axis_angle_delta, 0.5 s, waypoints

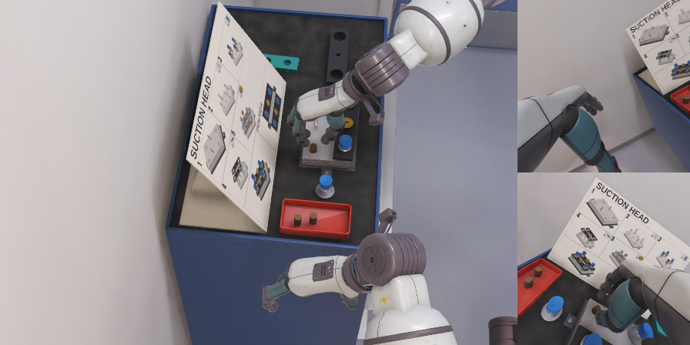R 692 -309 1045, 3 0 -100, 100 -4 3, 22, tips 21 36 153, 34 78 155, 9 79 154. L 683 123 1140, 0 0 -100, -100 0 0, 119, tips 22 14 152, 30 -130 154, 6 -130 154. Base. Camera 709 729 2489, 6 -54 -84, -100 -8 -2

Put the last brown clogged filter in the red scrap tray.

right position: -0.1 -0.1 -1.3; rotation: -0.88 -0.44 -0.19 0.2; gripper: 1.9; thumb: 0.0 0.2 0.0; index: 0.0 -0.2 0.0; middle: 0.0 -0.2 0.0
left position: 0.0 0.0 0.0
base: 0.0 0.0 0.0
